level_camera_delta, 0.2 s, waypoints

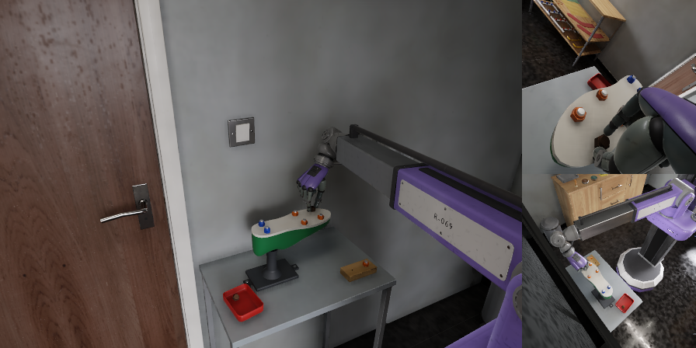R 158 547 964, 0 100 0, -75 0 -66, 2, tips 16 32 122, 16 66 122, 7 33 70, -8 28 65, -17 31 57. Base. Camera 755, -1 41 91, 100 2 0

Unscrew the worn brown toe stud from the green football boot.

R500500500500537500510t499492501i499504501m500501506r499502509l500499507 B500500500
